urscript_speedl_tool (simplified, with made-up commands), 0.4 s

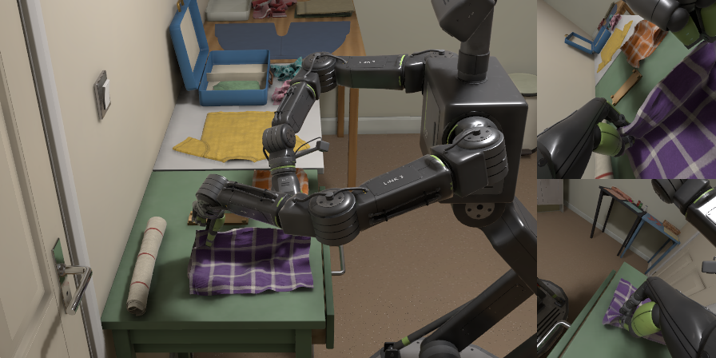R 42 970 1446, 13 99 -1, 0 -2 -100, 0, tips 11 36 124, 18 50 125, 5 51 124, -10 43 56, -22 42 51. L -171 984 1436, -24 97 0, 0 0 -100, 0, tips 14 -37 125, 24 -47 125, 7 -49 126, -10 -43 56, -22 -42 51. Base. Camera 1828, -2 50 87, 100 3 0

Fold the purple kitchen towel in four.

right: speedl(in_tool([-0.011, -0.108, 0.098, 0.00, -0.01, 0.00]), a=5)
right: rq_move(255)
right: set_thumb([0.000, 0.000, 0.000])
right: set_index([0.000, 0.000, 0.000])
right: set_middle([0.000, 0.000, 0.000])
right: set_ring([0.000, 0.000, 0.000])
right: set_little([0.000, 0.000, 0.000])
left: speedl(in_tool([0.021, -0.092, 0.072, 0.00, 0.00, 0.00]), a=5)
left: rq_move(255)
left: set_thumb([0.000, 0.000, 0.000])
left: set_index([0.000, 0.000, 0.000])
left: set_middle([0.000, 0.000, 0.000])
left: set_ring([0.000, 0.000, 0.000])
left: set_little([0.000, 0.000, 0.000])
set_base([0.000, 0.000, 0.000])
